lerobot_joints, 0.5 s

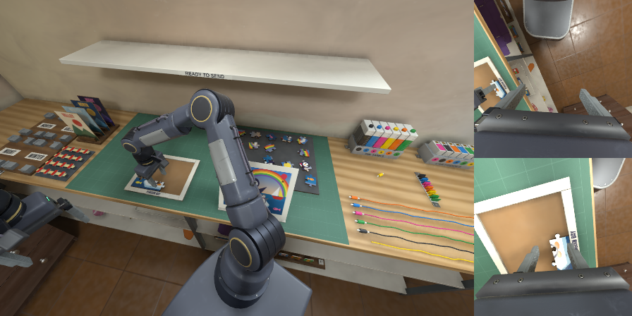R joints 12 46 22 83 -41 62 10, 545 -204 51, 0 0 -100, -29 96 0, 56. L joints -25 23 3 89 -19 79 33, 437 89 240, 0 0 -100, 0 100 0, 110. Torso joints 483. Base. Head -53 49. Camera 20 -63 674, 39 -53 -75, -80 -60 0
{"right_j1.pos": 12.0, "right_j2.pos": 45.5, "right_j3.pos": 22.4, "right_j4.pos": 83.2, "right_j5.pos": -41.3, "right_j6.pos": 62.3, "right_j7.pos": 9.8, "right_grip.pos": 51, "left_j1.pos": -24.8, "left_j2.pos": 22.8, "left_j3.pos": 3.0, "left_j4.pos": 89.0, "left_j5.pos": -19.3, "left_j6.pos": 78.5, "left_j7.pos": 33.3, "left_grip.pos": 100, "t1.pos": 483.3, "forward.pos": 0.0, "left.pos": 0.0, "turn_left.pos": 0.0, "pan.pos": -53.1, "tilt.pos": 48.8}

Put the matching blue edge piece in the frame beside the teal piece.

{"right_j1.pos": 20.5, "right_j2.pos": 34.1, "right_j3.pos": 14.5, "right_j4.pos": 91.1, "right_j5.pos": -33.7, "right_j6.pos": 57.2, "right_j7.pos": 37.5, "right_grip.pos": 51, "left_j1.pos": -24.8, "left_j2.pos": 22.8, "left_j3.pos": 3.0, "left_j4.pos": 88.9, "left_j5.pos": -19.3, "left_j6.pos": 78.6, "left_j7.pos": 33.3, "left_grip.pos": 100, "t1.pos": 482.9, "forward.pos": 0.0, "left.pos": 0.1, "turn_left.pos": 0.0, "pan.pos": -53.1, "tilt.pos": 48.8}
